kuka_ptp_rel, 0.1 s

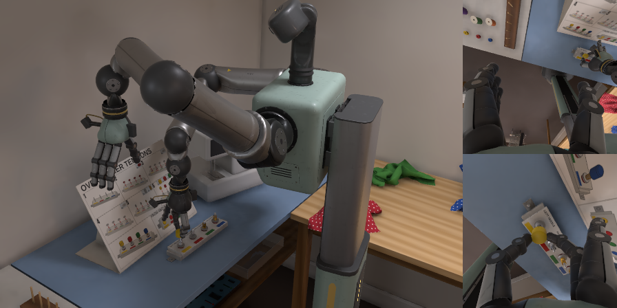R joints 91 -3 -114 98 -66 -3 -130, 396 68 88, 0 0 -100, 77 -63 0, 21, tips 0 -22 145, 23 87 141, 0 17 146, -23 88 141. L joints 162 53 -141 122 -83 38 -128, 409 341 429, 0 0 -100, 0 -100 0, 126, tips 0 76 145, 23 -74 147, 0 -74 147, -23 -74 147. Torso joints 810. Base. Camera -324 1325 1047, 36 -83 -43, -91 -41 2

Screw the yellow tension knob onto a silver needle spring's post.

R: PTP_REL {A1 -0.16, A2 -0.14, A3 -0.10, A4 -0.14, A5 0.08, A6 -0.11, A7 0.00}
R: GRIP(6.7)
